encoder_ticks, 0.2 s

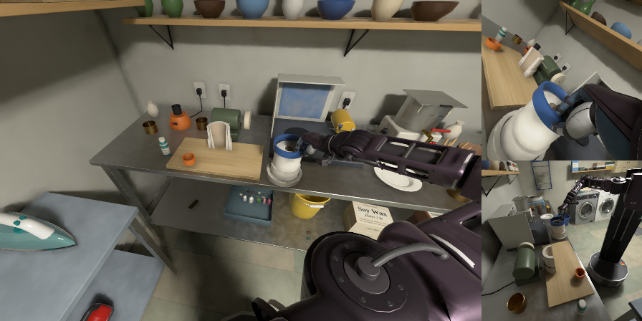R joints 78 119 -96 114 -117 18 -150, 340 -522 168, 33 -9 -94, 91 -22 34, 3, tips 13 31 104, 20 46 105, 5 47 106, -9 36 47, -18 35 43. Torso joints 706. Base. Head -40 43. Camera 113 -57 573, 56 -47 -68, -64 -77 0
2930,3406,961,3350,711,2248,337,3,13,31,104,20,46,105,5,47,106,-9,36,47,-18,35,43,706,0,0,2048,1592,2538

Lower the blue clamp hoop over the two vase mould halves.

2966,3403,917,3346,666,2234,363,0,15,46,98,19,39,103,4,38,101,-9,36,47,-18,34,44,706,0,0,2048,1592,2538
